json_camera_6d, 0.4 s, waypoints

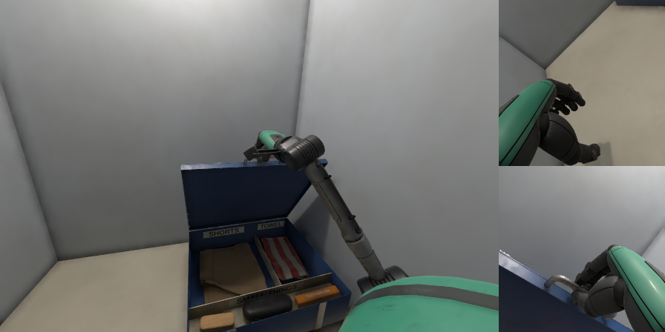R 31 -29 579, -23 46 86, -17 -89 43, 0, tips 15 36 124, 21 49 124, 4 50 123, -13 52 121, -28 50 109. L -501 454 239, -6 91 41, 12 41 -90, 62, tips 15 -8 124, 21 -85 126, 4 -86 125, -13 -86 122, -28 -88 109. Base. Head -42 14. Camera 657, 4 -96 -29
{"right": {"position": [0.031, -0.029, 0.579], "rotation": [-0.958, 0.045, -0.285, -0.169, -0.888, 0.427], "gripper": 0.000, "thumb": [0.015, 0.036, 0.124], "index": [0.021, 0.049, 0.124], "middle": [0.004, 0.050, 0.123], "ring": [-0.013, 0.052, 0.121], "little": [-0.028, 0.050, 0.109]}, "left": {"position": [-0.501, 0.454, 0.239], "rotation": [0.990, 0.006, 0.138, 0.123, 0.412, -0.903], "gripper": 0.062, "thumb": [0.015, -0.008, 0.124], "index": [0.021, -0.085, 0.126], "middle": [0.004, -0.086, 0.125], "ring": [-0.013, -0.086, 0.122], "little": [-0.028, -0.088, 0.109]}, "base": [0.000, 0.000, 0.000], "head": [-0.734, 0.246]}

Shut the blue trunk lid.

{"right": {"position": [0.021, -0.034, 0.584], "rotation": [-0.954, 0.045, -0.296, -0.176, -0.885, 0.430], "gripper": 0.000, "thumb": [0.017, 0.055, 0.117], "index": [0.021, 0.046, 0.123], "middle": [0.004, 0.049, 0.122], "ring": [-0.013, 0.050, 0.120], "little": [-0.028, 0.048, 0.108]}, "left": {"position": [-0.501, 0.454, 0.238], "rotation": [0.990, 0.006, 0.138, 0.123, 0.413, -0.902], "gripper": 0.063, "thumb": [0.015, -0.007, 0.124], "index": [0.021, -0.086, 0.125], "middle": [0.004, -0.086, 0.125], "ring": [-0.012, -0.085, 0.122], "little": [-0.027, -0.088, 0.109]}, "base": [-0.006, 0.003, -0.009], "head": [-0.733, 0.246]}
